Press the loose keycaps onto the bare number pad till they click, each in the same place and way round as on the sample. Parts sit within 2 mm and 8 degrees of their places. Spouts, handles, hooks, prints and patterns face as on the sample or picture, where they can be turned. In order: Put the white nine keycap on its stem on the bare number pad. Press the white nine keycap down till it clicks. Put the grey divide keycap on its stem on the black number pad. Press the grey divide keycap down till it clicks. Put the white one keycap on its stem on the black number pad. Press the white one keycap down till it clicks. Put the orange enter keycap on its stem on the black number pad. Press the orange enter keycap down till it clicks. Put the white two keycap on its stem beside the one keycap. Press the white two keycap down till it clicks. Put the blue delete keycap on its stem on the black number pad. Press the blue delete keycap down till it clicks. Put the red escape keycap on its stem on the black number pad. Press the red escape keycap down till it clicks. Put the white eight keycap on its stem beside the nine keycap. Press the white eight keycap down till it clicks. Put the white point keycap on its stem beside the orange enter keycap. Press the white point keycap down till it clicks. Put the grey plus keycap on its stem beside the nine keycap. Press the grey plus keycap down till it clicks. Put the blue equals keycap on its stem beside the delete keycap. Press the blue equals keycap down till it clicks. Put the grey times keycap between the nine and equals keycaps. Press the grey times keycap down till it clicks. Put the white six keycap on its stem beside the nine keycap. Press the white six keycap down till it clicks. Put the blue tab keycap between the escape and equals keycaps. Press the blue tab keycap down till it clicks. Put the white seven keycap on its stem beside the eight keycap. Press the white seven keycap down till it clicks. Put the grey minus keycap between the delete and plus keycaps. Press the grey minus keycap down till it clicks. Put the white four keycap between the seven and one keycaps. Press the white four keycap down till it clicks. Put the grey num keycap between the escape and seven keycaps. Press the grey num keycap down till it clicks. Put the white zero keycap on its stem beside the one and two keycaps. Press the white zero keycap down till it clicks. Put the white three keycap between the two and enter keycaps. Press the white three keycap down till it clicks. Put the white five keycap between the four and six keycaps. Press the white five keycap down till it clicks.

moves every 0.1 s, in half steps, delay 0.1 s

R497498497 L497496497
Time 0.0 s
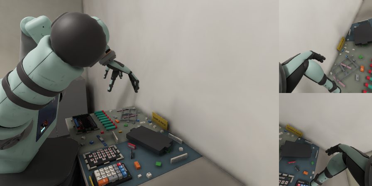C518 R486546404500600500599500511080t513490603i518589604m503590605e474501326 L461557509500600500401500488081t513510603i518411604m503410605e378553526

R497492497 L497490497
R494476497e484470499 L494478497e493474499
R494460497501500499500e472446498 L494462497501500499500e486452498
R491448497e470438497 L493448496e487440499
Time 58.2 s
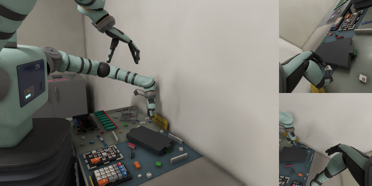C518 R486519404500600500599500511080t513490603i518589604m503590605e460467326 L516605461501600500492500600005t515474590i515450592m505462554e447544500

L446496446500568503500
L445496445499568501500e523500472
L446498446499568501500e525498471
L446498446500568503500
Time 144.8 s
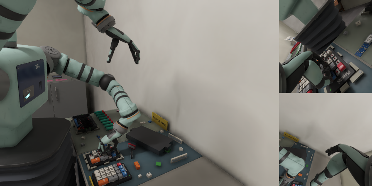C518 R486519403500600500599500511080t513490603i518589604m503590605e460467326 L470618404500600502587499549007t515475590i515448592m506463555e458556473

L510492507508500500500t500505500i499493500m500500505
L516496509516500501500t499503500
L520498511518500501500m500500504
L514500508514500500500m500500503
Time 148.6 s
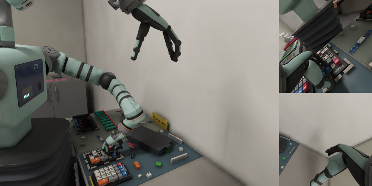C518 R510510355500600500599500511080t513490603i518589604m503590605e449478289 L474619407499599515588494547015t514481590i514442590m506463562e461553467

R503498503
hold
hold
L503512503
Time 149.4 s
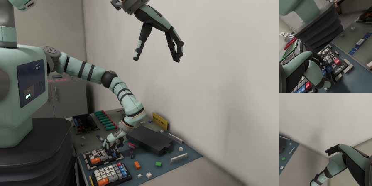C518 R512510355500600500599500511080t513490603i518589604m503590605e449478289 L476614407500599516587492548020t514481590i512432597m506463562e462551468

L522442488499478499500i501508495
L542444482496464499500i502508495
L560442474493452499500
L571440471493446499500
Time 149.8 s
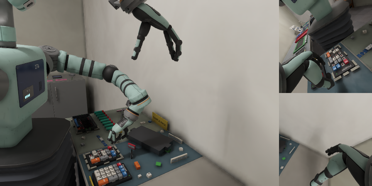C518 R511510355500600500599500511080t513490603i518589604m503590605e449478289 L485600403497599513571493570017t514481591i514439592m506463562e464542470

L574436468494442497500
L574434468493440496500
L573434470493440493500
L571432468494438495500
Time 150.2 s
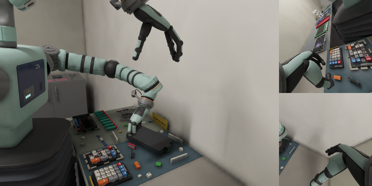C518 R511510355500600500599500511080t513490603i518589604m503590605e449478289 L502586395495600507533496594016t513481591i514440592m506463562e466535467

L571434468496438493500
L574434468494440492500e511452477
L571436468495442490500
L560444474497450492500
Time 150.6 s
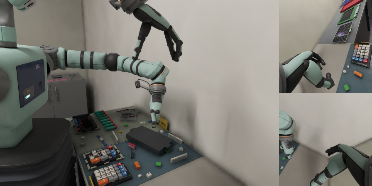C518 R511510355500600500599500511080t513490603i518589604m503590605e449478289 L519572388497600501487498599016t513481591i514440592m506463562e468525462

L546454480498460493500
L528472488498474496500
L513486495500488497500
L503494500
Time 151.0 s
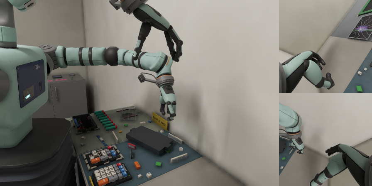C518 R511510355500600500599500511080t513490603i518589604m503590605e449478289 L526565384499600500467500595016t513481591i514440592m506463562e469520459

hold
L497498503499500499500
hold
hold
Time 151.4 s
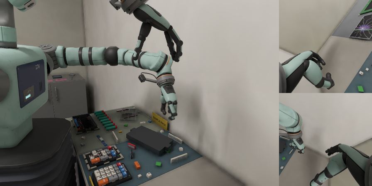C518 R511510355500600500599500511080t513490603i518589604m503590605e449478289 L527565384500600500467500594016t513481591i514440592m506463562e469520458

hold
hold
hold
L496498504
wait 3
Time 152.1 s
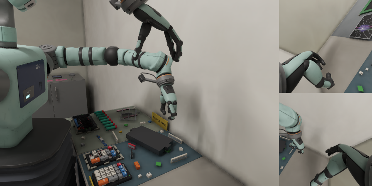C518 R511510355500600500599500511080t513490603i518589604m503590605e449478289 L526565384500600500467500594016t513481591i514440592m506463562e469520459

B496501499
B485504498
B470509496
B458512494
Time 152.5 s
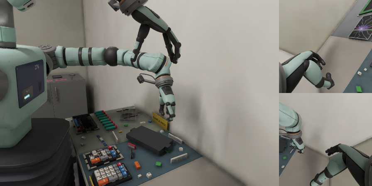C518 R507511354499600500599501511080t513490603i518589604m503590605e441478289 L522566384499600500467500595016t513481591i514440592m506463562e462519460

B452513493
B454513494
B462511495
B475507496
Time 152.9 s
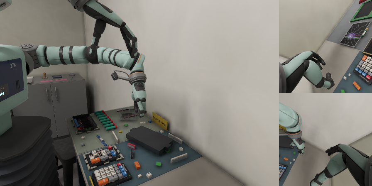C518 R482509356501600500600499509080t513490603i518589604m503590605e423478291 L498563386501600500469501595016t513481591i514440592m506463562e447519462

B490503498
hold
hold
hold
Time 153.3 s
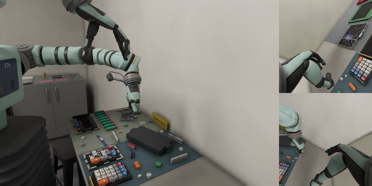C518 R481511356499600500600500508080t513490603i518589604m503590605e417478292 L497566386500600500469500595016t513481591i514440592m506463562e441520461

hold
hold
hold
L500500503
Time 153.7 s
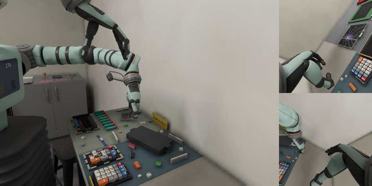C518 R479510356500600500600500508080t513490603i518589604m503590605e416478292 L496565385500600500469500595016t513481591i514440592m506463562e441519462

hold
hold
R496498502 L496498502
R494506503e508516500 L494506503e503528500
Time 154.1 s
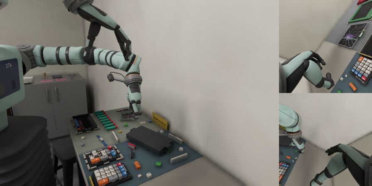C518 R481510356500600500600500508080t513490603i518589604m503590605e417478292 L497566385500600500469500595016t513481591i514440592m506463562e441520461

R497520503500500500500e517536500 L496522502500500500500e507556501
R501538501e521554498 L499538501e511572503
R504548501e523562497 L501548501e513578504
R503552503e521562495 L501552501499500501500e511576505
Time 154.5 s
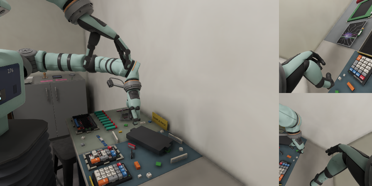C518 R481517356500600500600500508080t513490603i518589604m503590605e419485291 L497573386500600500469500595016t513481591i514440592m506463562e443530462

R499544501e518554495 L499544501e511564505
R493530502499500501500e516546498 L496532502e511552505
R493528502e517546500 L494528503e514550505
R496536502e518552498 L494534503e514554505
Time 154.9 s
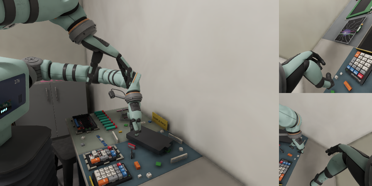C518 R481527356499600500600501508080t513490603i518589604m503590605e423497290 L497583385499600500469500595016t513481591i514440592m506463562e445544464

R497536503e518550498 L499536501e514554505
R500534503e516548498 L499534501e516552504
R497532503e517550497 L497532500e516550507
R493528502501500499500e518552498 L496528502e516550507
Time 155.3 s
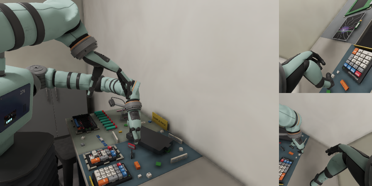C518 R482536356499600500600501508080t513490603i518589604m503590605e426508289 L497592386499600499469500595016t513481591i514440592m506463562e448556466

R492520500e517550500 L494518503501500499500e517546505
R493506502e514536502 Le513530504
R493496502499500499500e510516504 L496496502
L496492502499500499500
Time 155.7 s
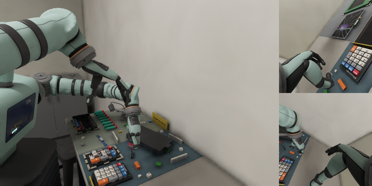C518 R481540356500600501600500508080t513490603i518589604m503590605e429518288 L497595386500600500469500595016t513481591i514440592m506463562e452565468

hold
hold
hold
L503504500500498500500t501497500i500504500
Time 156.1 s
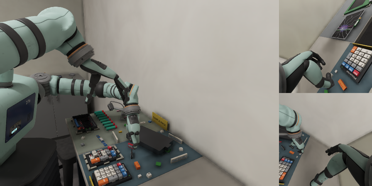C518 R480540356500600500600500508080t513490603i518589604m503590605e429518288 L496595386500600500469501595016t513481591i514440592m506463562e452565469

L508506497500494500500
L518514492500486500500
L531526485500478500500t500497499i501505498m500500499
L545538479501468499500t500501500i500501500m499500500
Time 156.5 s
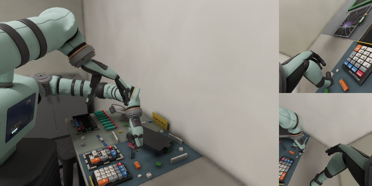C518 R480540356500600500600500508080t513490603i518589604m503590605e429518288 L501599383500600500460500592011t514477590i514444592m506463562e452566465

L553544476501464499500t500499499i501503499
L550548479500466500500t500501500i500498500m500500501
L541548483499472499500
L524536489500482497500i499498501
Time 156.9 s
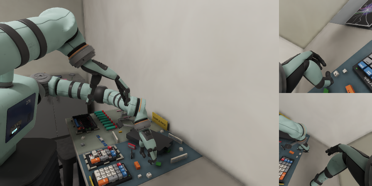C518 R480540356500600500600500508080t513490603i518589604m503590605e429518288 L512609378499600500439499579011t514477590i515444591m505463562e452569454

L510522495500490497500
L503512500
hold
hold
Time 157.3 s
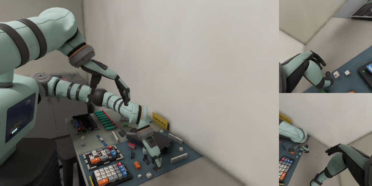C518 R480540356500600500600500508080t513490603i518589604m503590605e429518288 L514613378500600500435500576012t514478590i514443592m505463563e452570452

hold
L494502503500504500500
L493508504500508500500
L495516506500512500500
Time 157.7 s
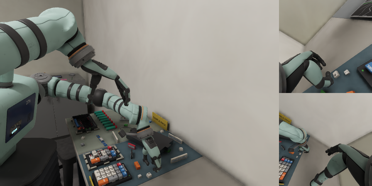C518 R480540356500600500600500508080t513490603i518589604m503590605e429518288 L514614378500600500437500578012t514478590i514443592m505463563e452571452

L493522507500516500500
L493526504500512500500
L494526503500506500500
L494522503
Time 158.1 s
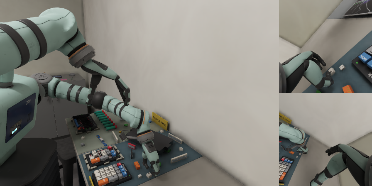C518 R480540356500600500600500508080t513490603i518589604m503590605e429518288 L513620379500600500444500583012t514478590i514443592m505463563e451574452

L496516502
R497496503 L497508503
L497502503
hold
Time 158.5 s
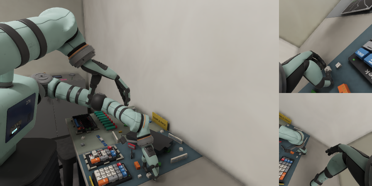C518 R480540356500600500600500508080t513490603i518589604m503590605e429518288 L513623379500600500444500583012t514478590i514443592m505463563e451577451

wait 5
L496494502
hold
hold
hold
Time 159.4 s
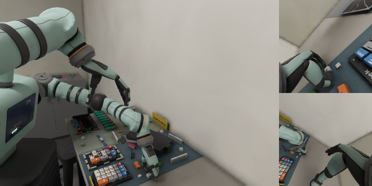C518 R480540356500600500600500508080t513490603i518589604m503590605e429518288 L513623379500600500444500583012t514478590i514443592m505463563e451577452

L499498501500504500500t501496501i501505500
L499500501
Lt500496500i501506499
Li501506500
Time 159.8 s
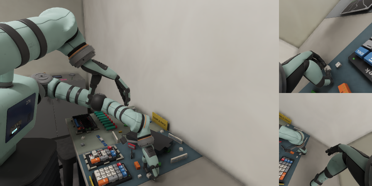C518 R480540356500600500600500508080t513490603i518589604m503590605e429518288 L513624379500600501446499584007t515475591i515448592m505463563e450577451

Lt500501500i500502500
Lt500500499i500502499m500500499
Lt500498498i500502497m500500497
Li500502498
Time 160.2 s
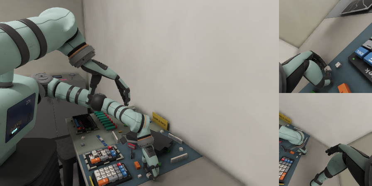C518 R480540356500600500600500508080t513490603i518589604m503590605e429518288 L513624379500600501446499584006t515475590i515450591m505463562e450577451

Lt501496499i501504499m500500497
Lm500500497
hold
L496494502m500500497
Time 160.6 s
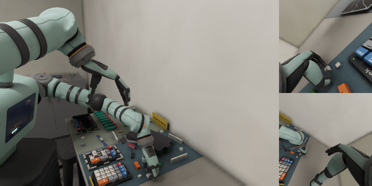C518 R480540356500600500600500508080t513490603i518589604m503590605e429518288 L513624379500600501446499584005t515475590i516450592m505463558e450577451

L496484502i500504498
L497468503
L493450504m500500498
L486438506
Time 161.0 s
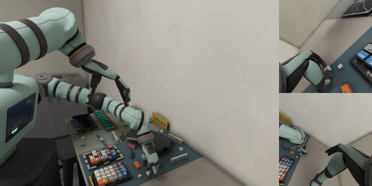C518 R480540356500600500600500508080t513490603i518589604m503590605e429518288 L513617379500600500446500584005t515475591i515450592m505463555e451574452

L469444515500502500500
L450460524e502484557
L429478532500502500500
L413488539499504501500
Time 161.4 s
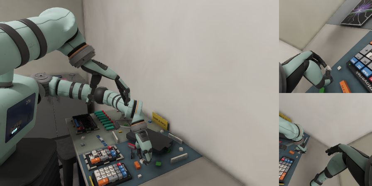C518 R480540356500600500600500508080t513490603i518589604m503590605e429518288 L503609383501600501447500585005t515475591i515450592m505463554e452570465

L405496542499504501500
L402498542
L402500542500504503500
L405500542
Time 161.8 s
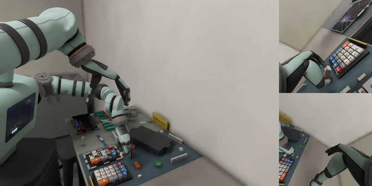C518 R480540356500600500600500508080t513490603i518589604m503590605e429518288 L485608391501600500448501586005t515475591i515450592m505463554e448571479

L411502539500504503500
L419506533
L440514526501502501500
L459524517
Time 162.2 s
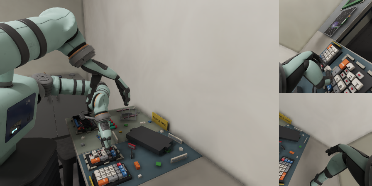C518 R480540356500600500600500508080t513490603i518589604m503590605e429518288 L465610400501600500450501587005t515475591i515450592m505463554e442572493

L479526508
L492522503
L496514502
hold
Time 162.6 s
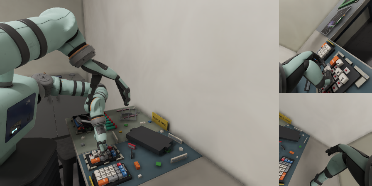C518 R480540356500600500600500508080t513490603i518589604m503590605e429518288 L463615401500600500451500587005t515475591i515450592m505463554e441575494

L499500501
hold
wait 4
L499496499
hold
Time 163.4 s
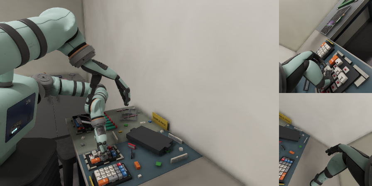C518 R480540356500600500600500508080t513490603i518589604m503590605e429518288 L463616401500600500451500587005t515475591i515450592m505463554e441576494

hold
hold
L497502500500502500500
L496504499
L497506500
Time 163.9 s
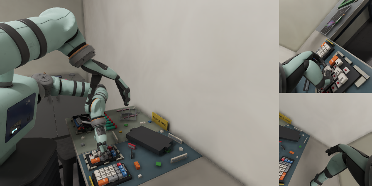C518 R480540356500600500600500508080t513490603i518589604m503590605e429518288 L463616400500600500451500587005t515475591i515450592m505463554e441576494

L497506500
L497504500
L499502501
hold
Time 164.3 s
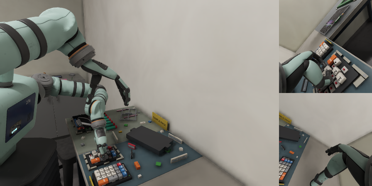C518 R480540356500600500600500508080t513490603i518589604m503590605e429518288 L463618400500600500452500587005t515475591i515450592m505463554e440577494

hold
L499500501500500503500t500498499i501502499
L500500500499500504500t499500500i500501500
L497498500500500503500t500501500i500499500
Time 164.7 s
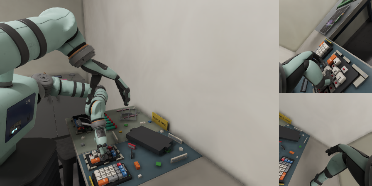C518 R480540356500600500600500508080t513490603i518589604m503590605e429518288 L463618400499600500452499587005t515475591i515451591m505463554e440577494

L497496500t500502500i499498500
L497492500t500503500i499497500
L497486500t500503500i500496500
L495486506499500504500t499506500i499491500m500500503
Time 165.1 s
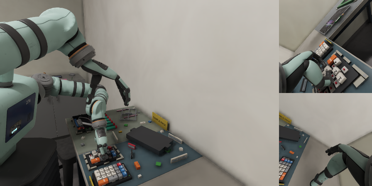C518 R480540356500600500600500508080t513490603i518589604m503590605e429518288 L463618400498600500452499587009t515477591i515448592m505463554e441576494

L490492513500500508500t499503500m500500505
L489496520500502514500i499495500m500500505
L488498522499502518500m500500505
L491500516498500514500
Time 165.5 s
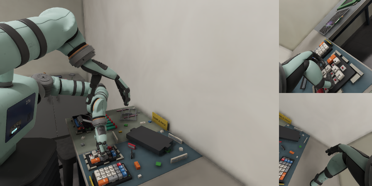C518 R480540356500600500600500508080t513490603i518589604m503590605e429518288 L461616403492600500452496588017t514481591i514440592m505463559e440575496

L495504509499500507500
L496510504m500500501
L496516502501500501500
L497518503
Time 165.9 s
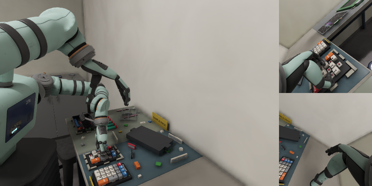C518 R480540356500600500600500508080t513490603i518589604m503590605e429518288 L460618405485599499453493588016t514481591i514441591m505463562e438575498

L496524504504500501500
L495524506
L495522506i499498505
L495522506i499498506
